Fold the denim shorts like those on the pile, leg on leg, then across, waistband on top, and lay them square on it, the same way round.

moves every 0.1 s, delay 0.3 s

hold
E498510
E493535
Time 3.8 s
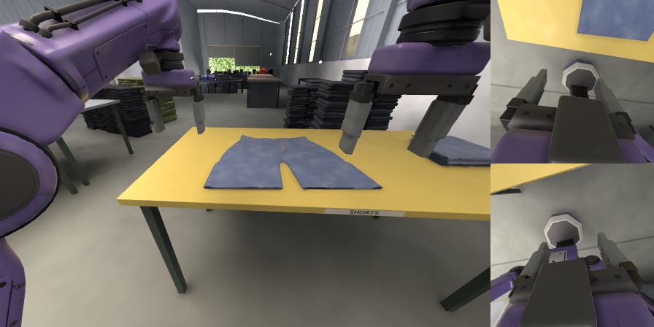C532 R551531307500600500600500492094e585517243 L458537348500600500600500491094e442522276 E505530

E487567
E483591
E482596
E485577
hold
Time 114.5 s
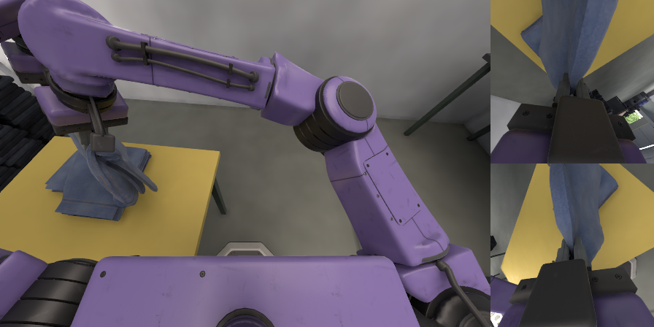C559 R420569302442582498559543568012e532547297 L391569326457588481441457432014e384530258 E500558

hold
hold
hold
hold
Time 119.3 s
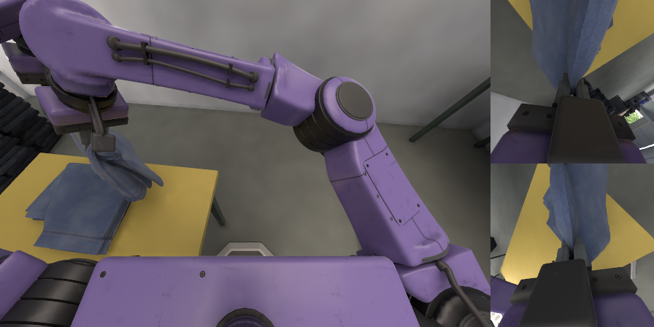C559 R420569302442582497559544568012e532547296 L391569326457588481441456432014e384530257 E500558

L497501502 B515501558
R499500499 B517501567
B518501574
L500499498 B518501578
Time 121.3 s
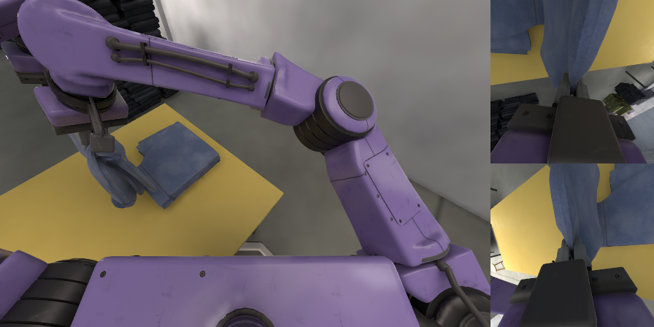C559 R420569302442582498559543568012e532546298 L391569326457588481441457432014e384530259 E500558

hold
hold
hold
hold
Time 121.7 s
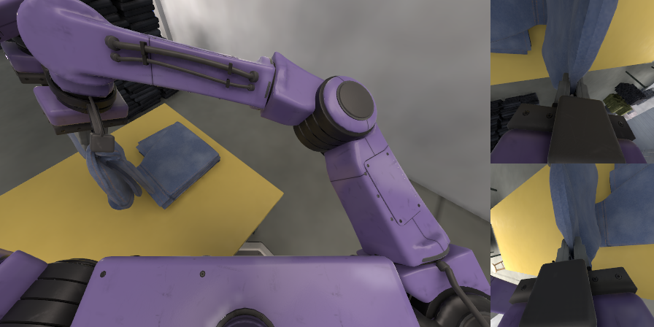C559 R420569302442582498559543568012e532546298 L391569326457588481441457432014e384530259 E500558

hold
hold
hold
hold
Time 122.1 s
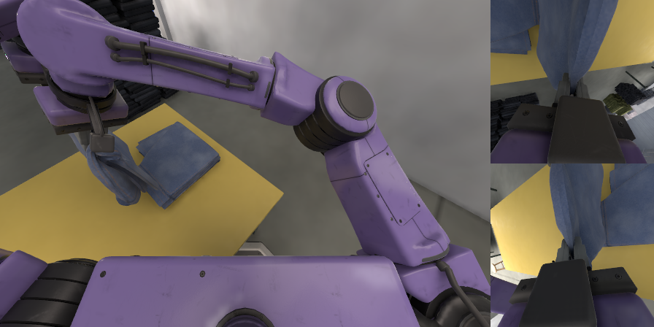C559 R420569302442582498559543568012e532546298 L391569326457588481441457432014e384530259 E500558

hold
hold
hold
hold
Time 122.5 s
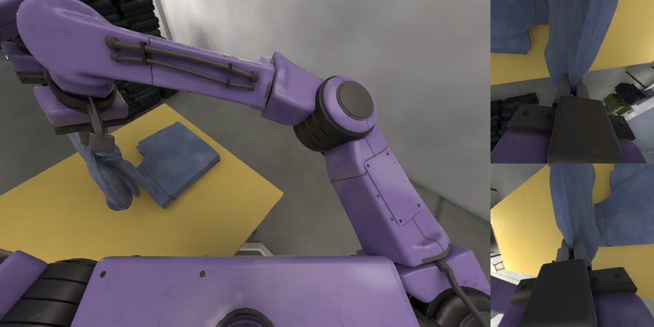C559 R420569302442582498559543568012e532546298 L391569326457588481441457432014e384530259 E500558

hold
hold
hold
hold
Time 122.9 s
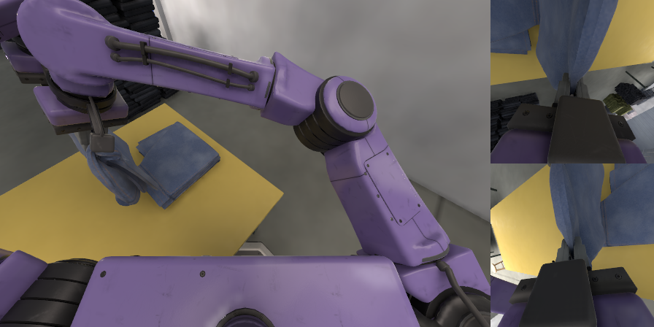C559 R420569302442582498559543568012e532546298 L391569326457588481441457432014e384530259 E500558

hold
hold
hold
hold
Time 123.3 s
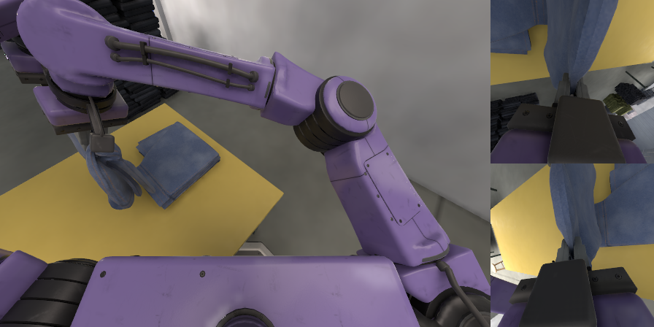C559 R420569302442582498559543568012e532546298 L391569326457588481441457432014e384530259 E500558

hold
hold
hold
hold
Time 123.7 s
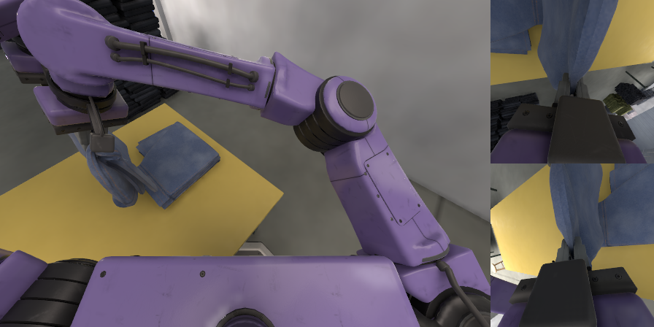C559 R420569302442582498559543568012e532546298 L391569326457588481441457432014e384530259 E500558

hold
hold
hold
hold
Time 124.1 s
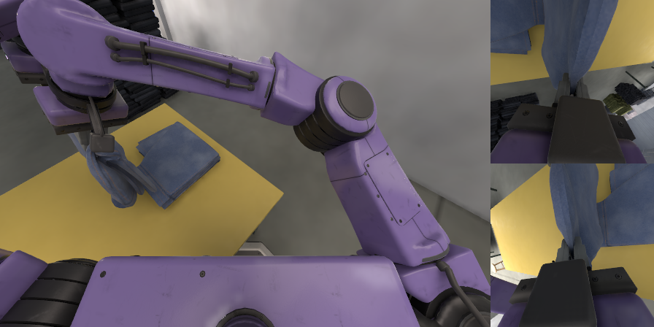C559 R420569302442582498559543568012e532546298 L391569326457588481441457432014e384530259 E500558

hold
hold
hold
hold
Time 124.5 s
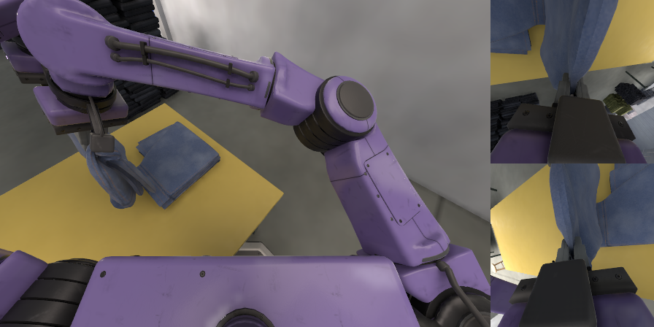C559 R420569302442582498559543568012e532546298 L391569326457588481441457432014e384530259 E500558

hold
hold
hold
hold
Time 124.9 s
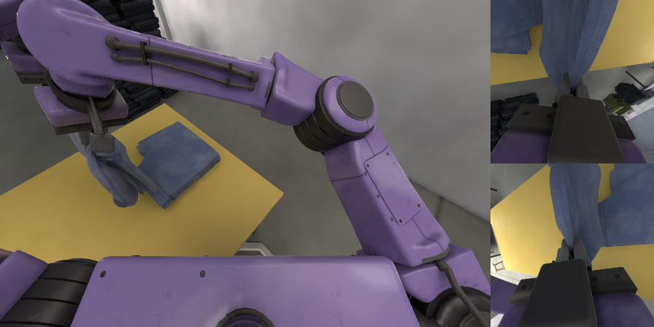C559 R420569302442582498559543568012e532546298 L391569326457588481441457432014e384530259 E500558

hold
hold
hold
hold
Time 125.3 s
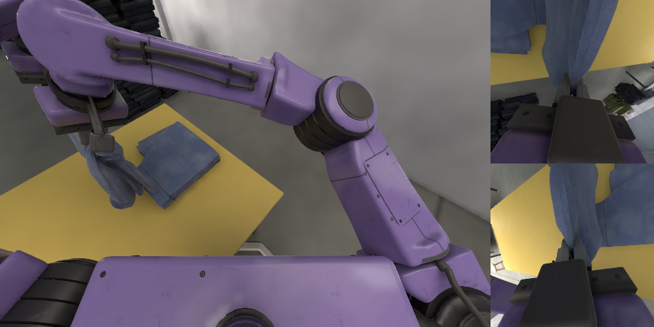C559 R420569302442582498559543568012e532546298 L391569326457588481441457432014e384530259 E500558

hold
R499504499499500501500 L499504499499500501500
R497509498498500502500 L497509498498500502500
R495514497497500503500 L495514497497500503500
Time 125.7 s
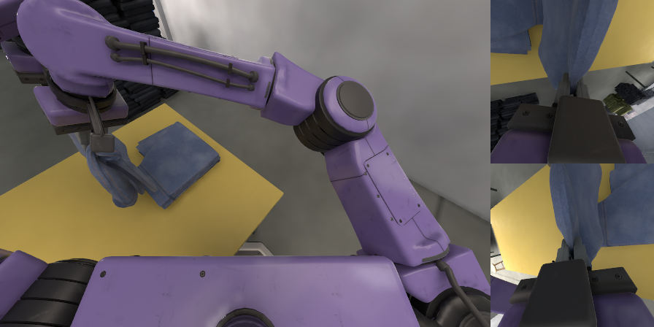C559 R420569302442582498559543568012e532546298 L391569326457588481441457432014e384530259 E500558

R494516497496500503500 L493516497497500503500
R493517496495500504500 L492517497496500504500
R493518495495500504500 L493519497496500504500
R495521496496500504500e503518507 L494521497496500504500e499504504
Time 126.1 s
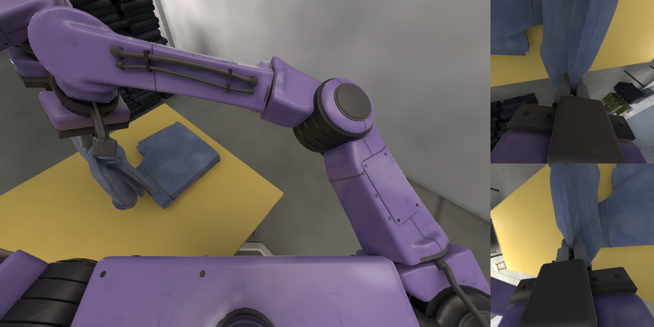C559 R419571302441581497558545568012e532548299 L391571326455587480441454433014e384531260 E500558

R497523497496500504500e504519508 L496523498497500503500e499505504
R499525497496500503500e505519508 L498525498497500503500e498506505
R500526498496500503500e506517507 L500526499497500503500
R505523503497500503500e511519509 L504523504497500504500
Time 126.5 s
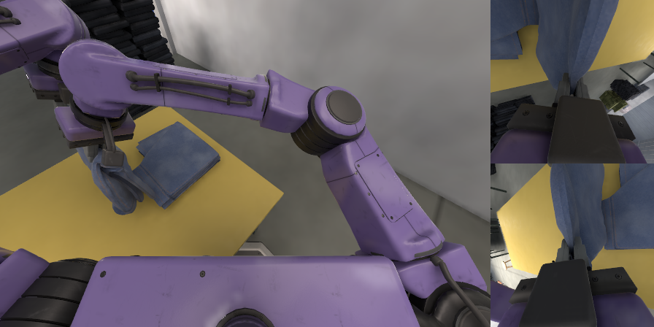C559 R416578300438578493556551565012e532552301 L388578325452584476443449435014e383533261 E500558

R511520510497500503500e516518510 L510519511497500503500
R517516516496500503500e520519511 L515516516497500503500
R520516519496500503500 L519515519497501503500
R520515519496500503500 L519515520497501503500
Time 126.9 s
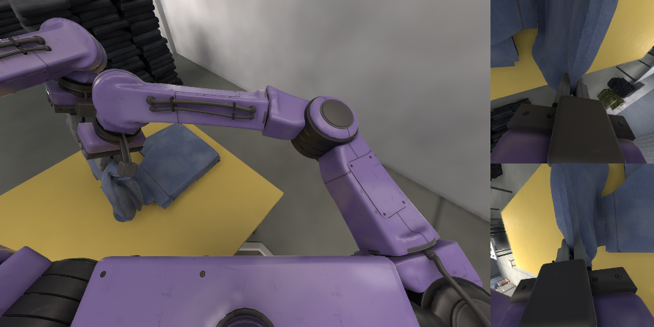C559 R416587300435575490555556563012e534559303 L388587325449581472445444437014e382535263 E500558

R519515519497500503500 L519515520497500503500
R519515519497500502500 L519515520498500502500
R520515519497500502500 L519515520498500502500
R520515519497500502500 L519515520498500502500
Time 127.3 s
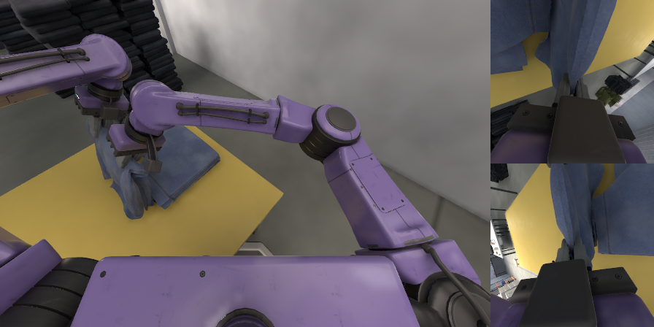C559 R421593306432572487553560560012e541566307 L393593331446578469447440440014e387536272 E500558

R519515519498500502500e518519504 L519515520498500503500
R518515519498500502500 L518515520498500502500
R518515518498500502500 L518515519498501502500
R518514518498499502500 L517514518
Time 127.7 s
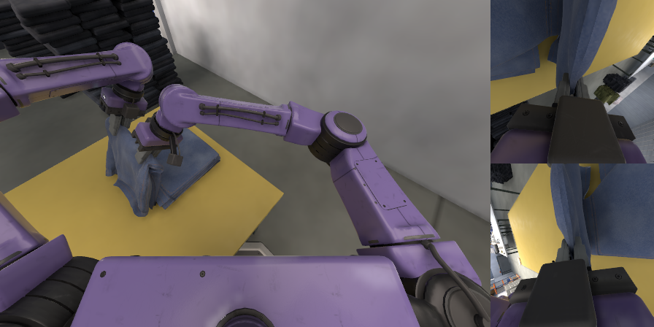C559 R428598313430570485551564558012e548571309 L399598337444576466449436442014e395537282 E500558

R517515517497499502500 L517514518499500502500
R517514516 L516514517499500502500
R516514516498500501500 L515514516499500502500
R515513515e510513499 L514513515
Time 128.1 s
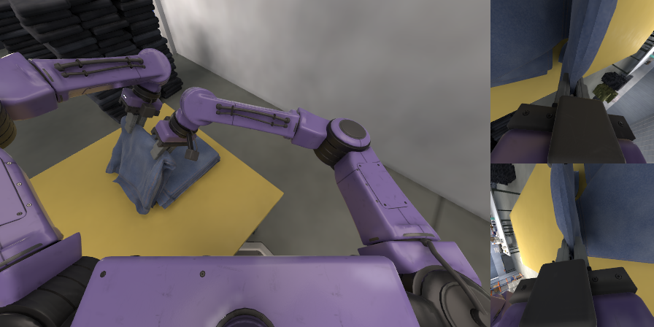C559 R434603319429568483549566557012e554577309 L406603344442573464450434444014e403540290 E500558

R514513514499500501500 L514512514499500501500e516516515
R513511513499500501500 L513512514e515516513
R513510512 L512511513
R512509511 L511510512500501501500
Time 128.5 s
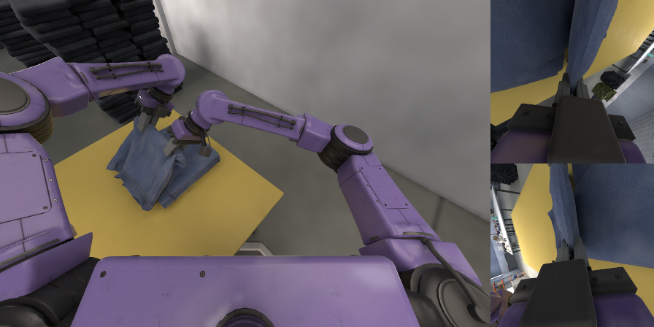C559 R439608325427566481548568555012e558581309 L411608350441571463452432445014e411544297 E500558

R510508509 L509508509
R507505506 L506505506
L503502503500500500500
hold
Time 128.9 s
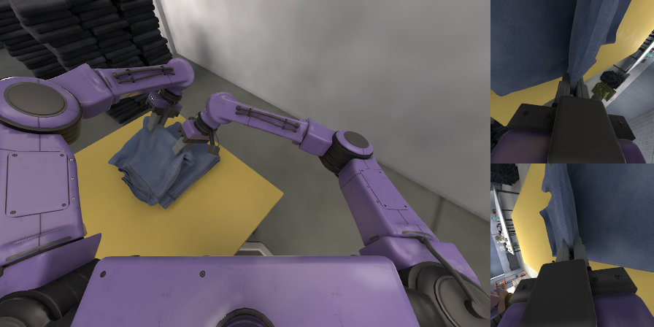C559 R443612329427565481548569554012e561585309 L415613354440571462452431446014e416549301 E500558

hold
hold
hold
hold
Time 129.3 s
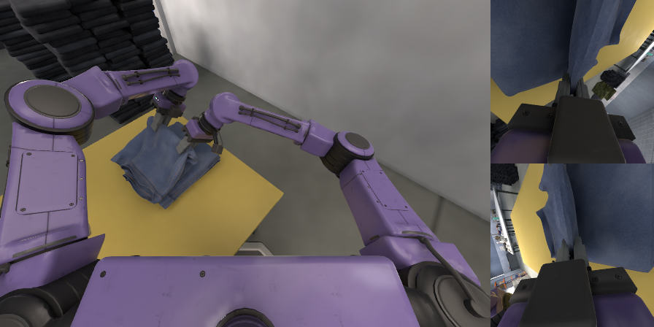C559 R444614331427565481548569554012e561586309 L416614356440570463452431446014e418551302 E500558

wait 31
R503502502 L502501502
R505504504 L504503505
R508506507 L507506508
R509507509 L509507510
R510507510 L510508510
R511508510 L510508510
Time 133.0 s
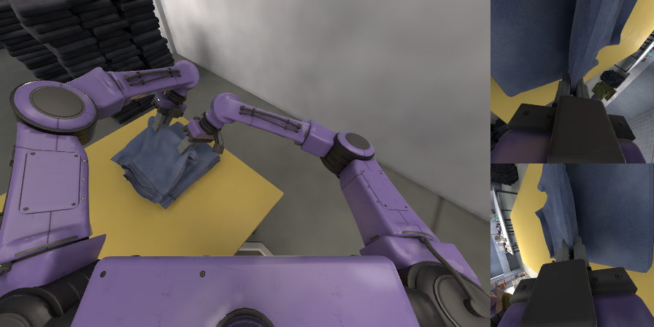C559 R445615332427566481548569555012e562586309 L417615357440570462453431446014e419551303 E500558

R511509510 L509509510
R510510509 L509509509
R508509508 L508509508
R507507506 L507507507
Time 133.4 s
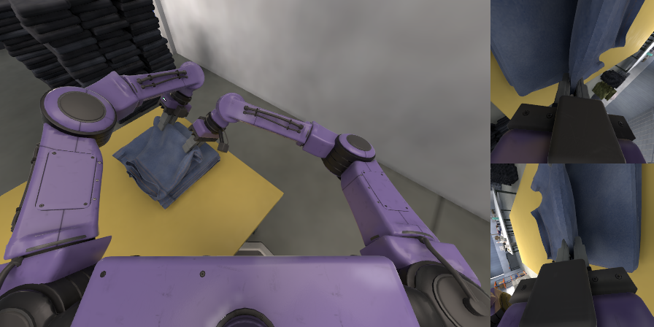C559 R448618335427565481548569554012e563587309 L420618360440570462453430446014e424555305 E500558

R505504504
L502502502
hold
hold
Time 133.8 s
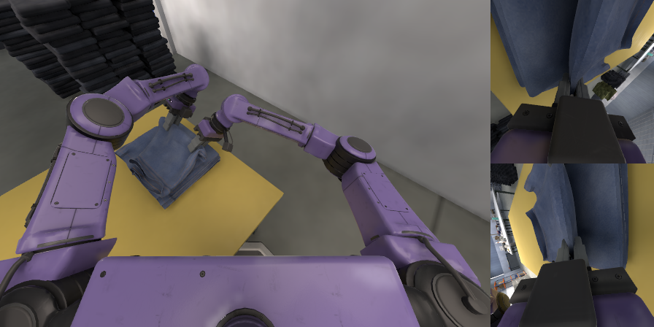C559 R451621338427565481548569554012e564589308 L423621363440570462453430446014e428560307 E500558

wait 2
R503500501e501505499 L503500502
R506501503e504506498 L505500503
R508501505e505505498 L507501505
R507501506e503502499 L507501506
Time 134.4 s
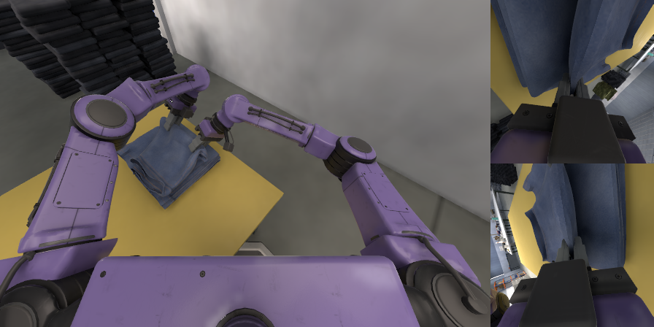C559 R451621339427566481548569554012e565589308 L423621363440570463452431446014e429560307 E500558

R506501505e501501500 L506501506
R504501504e501500500 L504501504
R503501502
hold
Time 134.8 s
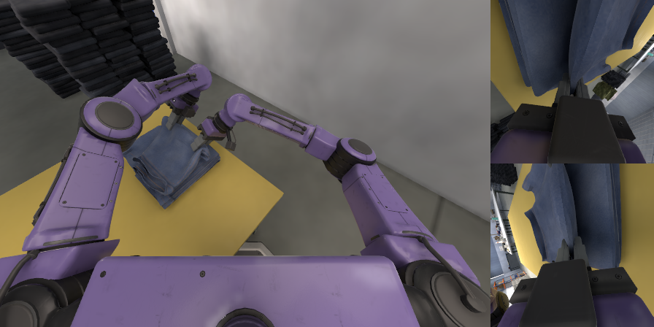C559 R453621340427565481548569554012e565591308 L425621364440570462453430446014e432562308 E500558

hold
hold
R501499500499500500532 L500499501500500500530
hold
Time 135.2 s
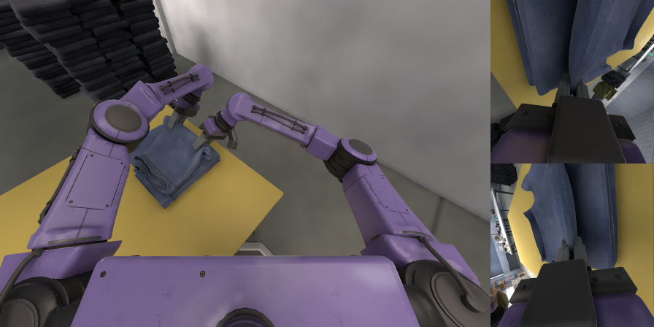C559 R454621341427565481548569554012e566591308 L426622365440570462453431446014e434564308 E500558

hold
R500499500501500500500
R501499502502500499500 L502499502502500499500
R504499505504500497503 L505499505504500497500
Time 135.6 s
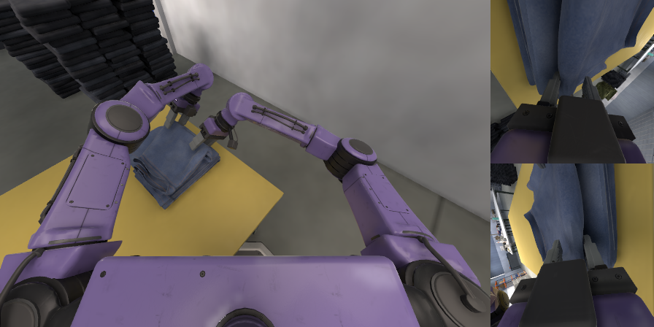C559 R454621341427565480548569554044e566591308 L426621366440570463452431446044e434564308 E500558

R509499509506500495500 L509499509507500494500
R512498512509500492500 L511498512509500492505
R514496514511500490500 L514496514511500490500
R515494516512500489504 L516493516512500489503
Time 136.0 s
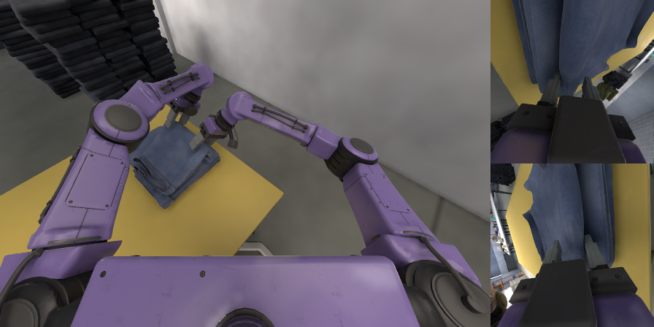C559 R455621342428567482549567556047e566590308 L427621367441573464451433444044e434564308 E500558

R516490517513500489500 L517490517513500489500
R517487518513500489500 L516487518513500489500
R517482518513500488500e501477501 L517483518513500488500
R517479518513500488503 L517479518513500488504
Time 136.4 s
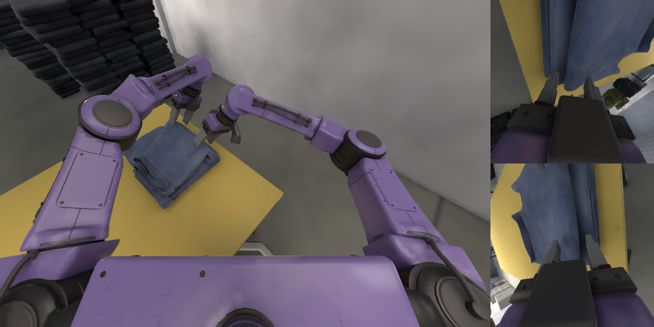C559 R459620346435575490555556563051e567584309 L431620371449581473445445437050e432561308 E500558

R515476516512500489500 L516475517513500489500
R514476514511500490500 L514475514511500490500
R509482509507500493500 L509482509
R505490505 L504491505504500497500
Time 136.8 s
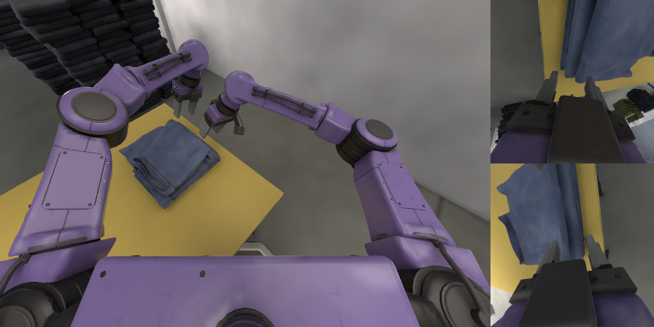C559 R466614353447585504562535571054e567576310 L437614378462592488438465429054e430556306 E500558

R501498502501500499500 L501498502501500499500
R500500501
hold
R499500498500500500493 L500500498500500500493e495502500
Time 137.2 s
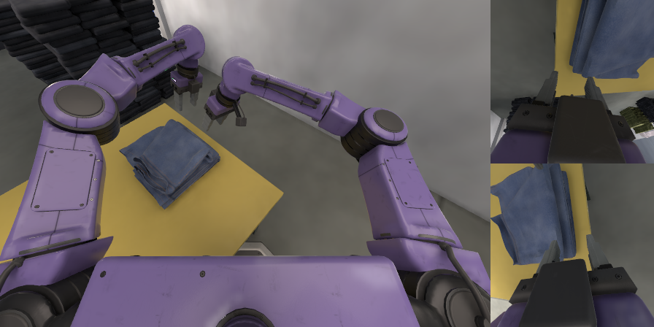C559 R469608357454588511564524573054e567569310 L440608381469595495436475427054e428552305 E500558

R495498493499500501500 L497499492499500501500
R490497486498500502484e499501500 L493498484498500502488
R485495480496500503500e498502500 L490496477496500503500
R482494475496500504489e498501500 L487494472496500504488
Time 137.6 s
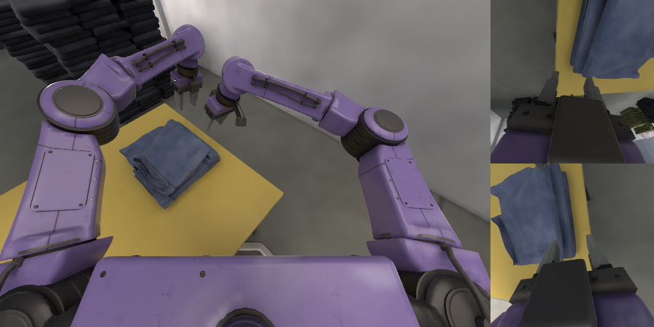C559 R468608356454588511564524573047e567569310 L440608381469595496436476427047e428553305 E500558

R480492472495500505500e495500501 L486493468495500505500
R479493469495500505491e497499500 L485494465494500505491
R477494467494500505500e496500500 L484496463494500505500
R477498466494500505495e493502501 L484499461493500505495
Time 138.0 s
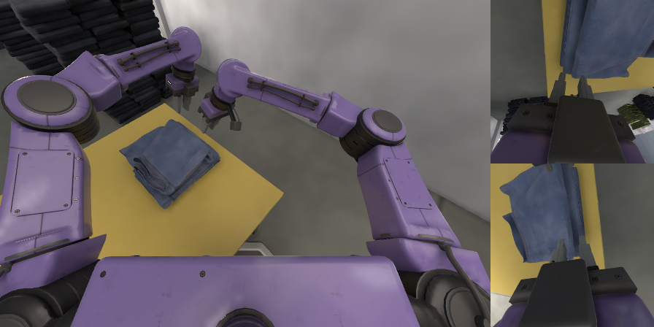C559 R464607350450587508563530572027e566569310 L437607373465593492437471428026e421549303 E500558

R476503465494500505500e493507501 L483504459494500505500
R476508464494500505496 L483508457493499505496
R476511463494500505500 L483511456494499505500
R477512463494500505500 L484511456493499505500
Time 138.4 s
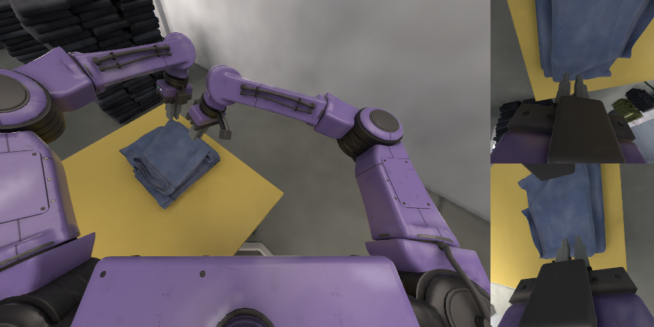C559 R456605338446584502561538569013e565569310 L432606361460590486439462431012e413543297 E500558

R477512462494500506500e493511501 L484511456494500505500
R478512463495499506492e493513500 L483512457493500505494
R477513464495499505500e488514500 L481513460494500505500
R476513467495500504500 L480514463494499505500
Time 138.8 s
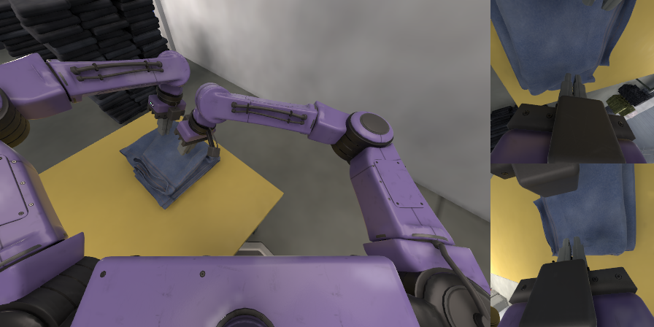C559 R448609326441580496559546566008e562572310 L426609346455587480442454433006e405540291 E500558

R475514470495500504500 L478514467495500504500
R476515473496500504500 L477515471495500504500
R479517476497500503500 L478516476e480509489
R481518479 L481518479
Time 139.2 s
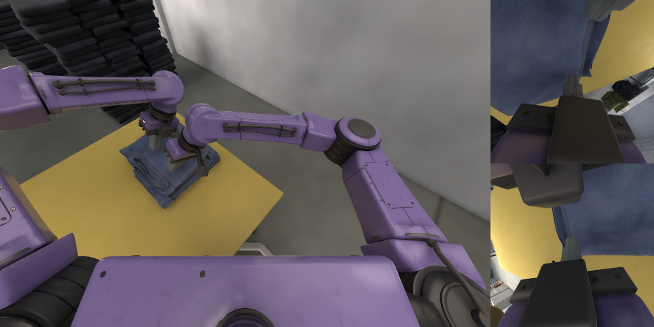C559 R440613315437577492556553564000e558576310 L420613334450583475444447436000e398538286 E500558

R484518482e485509498 L484518482
R487516486e488508498 L487516485
R492510491e492508498 L492511491
Re496503499 L496505496
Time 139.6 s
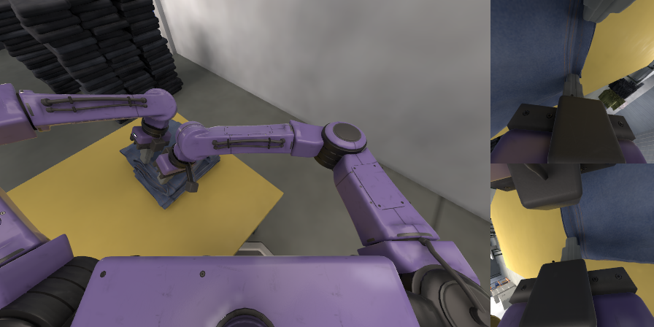C559 R433618306434574489554557562000e553578309 L413619324447580472446443438000e391541282 E500558

hold
R501501500
hold
hold
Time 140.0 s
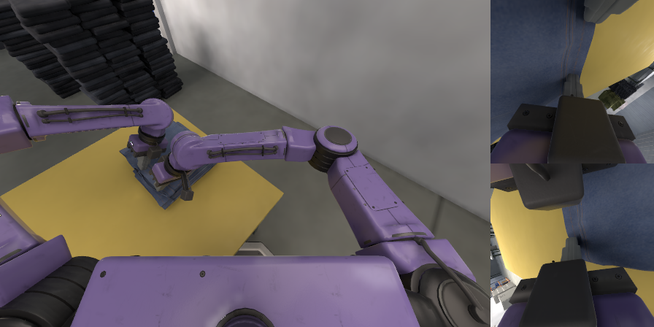C559 R429623302434574489554557562000e550581309 L410623321447580472446443438000e388543280 E500558

hold
R499502499 L499502499
R498503499 L499504499
hold
R499502499 L499502499
hold
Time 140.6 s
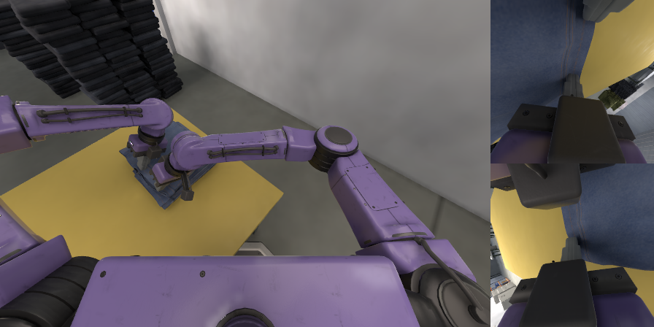C559 R429623302434574489554557562000e550581309 L409623321447580472446443438000e387543279 E500558

hold
R500500500
R500499500
R499493499 L499494499
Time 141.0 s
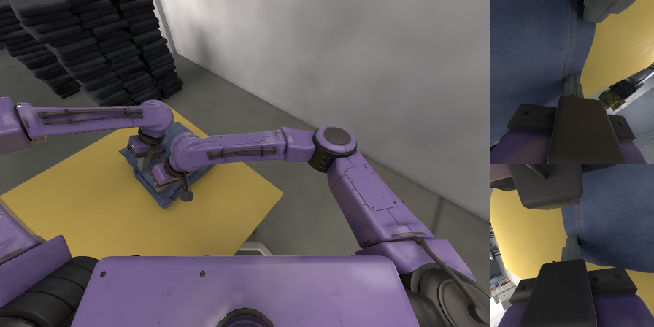C559 R429624302434574489554557562000e549581309 L409624320447580472446443438000e387544280 E500558

R498485498500500500510 L498486498500500500510
R498478498500500500507 L498478498500500500507
R500473499500500500511e500486501 L499473499500500500511
R502469501e502485501 L501469501
R504466503501500500518e502486501 L502466504500499500517
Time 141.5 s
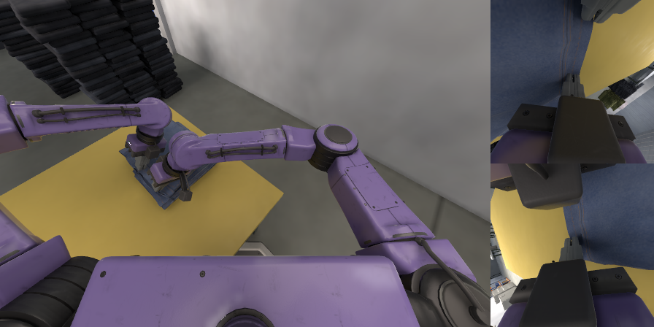C559 R429621301434574489554558561010e549580309 L409621320447580472446443438010e387543278 E500558

R507465505501500499500 L503465508501499499500
R510465505502500498518 L503464512502500498519
R512464506503500497500 L503464515502500498500e506488495
R513463506503500497514 L503464517503500498514
